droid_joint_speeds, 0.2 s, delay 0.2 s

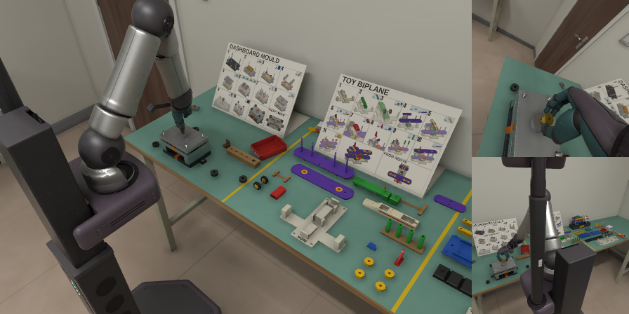R joints 7 39 26 121 -69 -15 21, 447 208 132, 6 5 -100, 49 87 7, 20, tips 15 27 125, 24 62 125, 6 64 126, -10 43 56, -22 42 51. Torso joints 752. Base. Camera -232 -829 941, 52 58 -63, 69 -72 -8

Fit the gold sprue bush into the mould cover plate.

[0.30, -0.15, 0.31, 0.03, -1.37, 0.25, 1.37, 0.65, 0.000, 0.008, 0.000, 0.000, 0.000, 0.000, 0.000, 0.002, -0.006, 0.002, -0.009, 0.031, 0.000, -0.005, 0.015, 0.001, 0.000, 0.000, 0.00]
